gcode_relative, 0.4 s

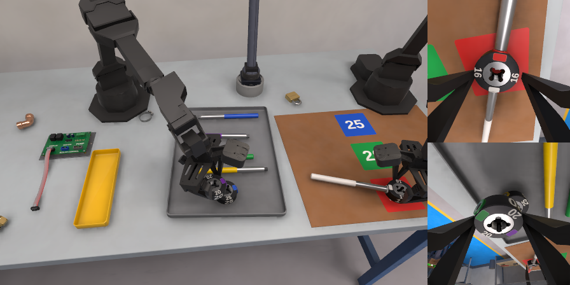R 473 -137 79, 11 29 -95, -94 35 0, 59. L 463 335 29, 1 -5 -100, 99 -14 2, 66. Camera 839 -132 647, -67 -1 -75, 2 100 -2

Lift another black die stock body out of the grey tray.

T1 G91 G1 X-37.8 Y76.8 Z1.7 A-0.3 B0.1 C5.8 S49.4
T2 G91 G1 X3.4 Y-17.8 Z40.9 A-0.4 B0.5 C11.5 S66.0
